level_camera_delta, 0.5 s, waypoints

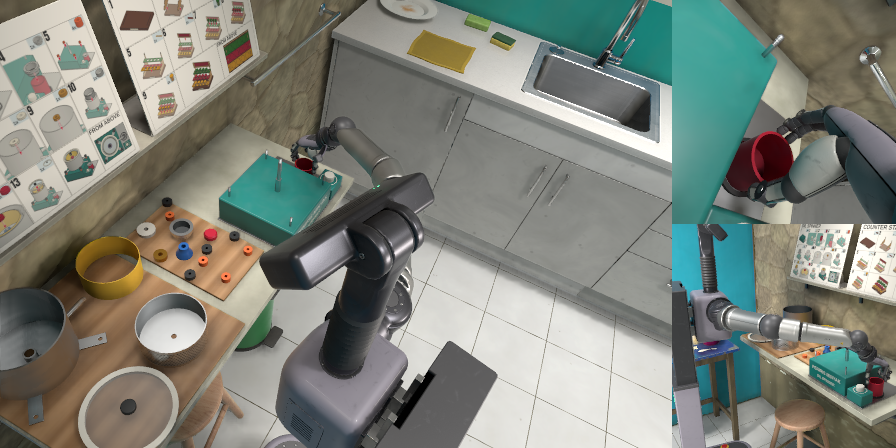R 60 953 1086, 0 100 0, -75 0 66, 59, tips 12 2 104, 21 73 105, 5 74 105, -9 36 48. Base. Camera 1020, 12 74 67, 99 -16 0

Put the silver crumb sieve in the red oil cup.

R423449488500497500513t500494500i500508500m500507500r500498508
